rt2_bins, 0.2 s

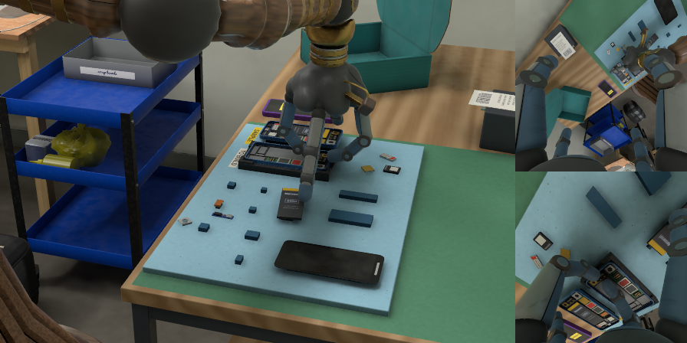R 656 130 29, 0 4 -100, -100 5 1, 13, tips 0 -17 162, 140 0 162, 0 16 163, -137 0 165. L 738 285 449, 0 0 -100, 0 -100 0, 195, tips 0 110 179, 110 0 179, 0 -110 179, -110 0 179. Camera 794 -1040 629, -19 86 -47, 98 22 1

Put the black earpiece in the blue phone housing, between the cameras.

0 128 128 130 128 128 128 227 128 124 129 130 128 126 128 132 128 125 128 126 128 128 128 128 128 128 0 128 128 128 128 128 128 128 128 128 128 128 128
